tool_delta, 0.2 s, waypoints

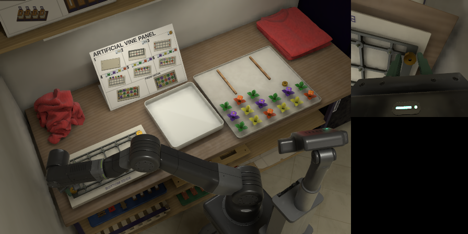R -497 1475 781, 0 100 0, -69 0 -73, 35. Base. Camera 1520, -4 79 61, 100 5 0

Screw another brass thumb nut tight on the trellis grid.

R500500500500500500484 B500500500
